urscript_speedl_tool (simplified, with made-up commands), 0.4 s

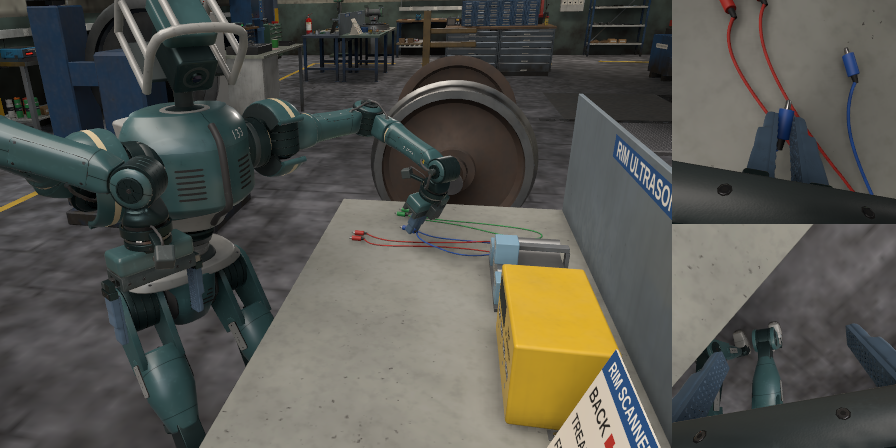R -266 430 702, 0 100 0, -71 0 -71, 110. L 194 577 1375, -29 88 37, 79 0 61, 13. Base. Camera 633, -1 38 93, 100 2 0

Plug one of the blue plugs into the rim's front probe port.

right: speedl(in_tool([0.000, 0.000, 0.000, 0.00, 0.00, 0.00]), a=5)
right: rq_move(0)
left: speedl(in_tool([-0.063, -0.041, -0.046, -0.34, 0.00, 0.62]), a=5)
left: rq_move(254)
set_base([0.000, 0.000, 0.000])
